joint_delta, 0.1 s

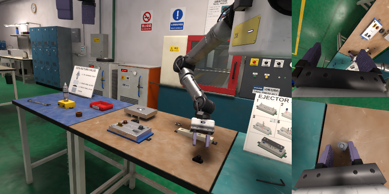R joints 44 40 -127 121 -9 -36 -135, 153 -84 77, 6 59 -80, 99 -10 0, 40. L joints 106 31 -99 91 -77 86 54, 568 133 522, 4 -4 -100, -8 -100 4, 94. Torso joints 543. Base. Camera 289 629 439, 15 -96 -24, -98 -16 6

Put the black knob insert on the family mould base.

R489484506474497508506488 L500501500500500501500500 B500500500
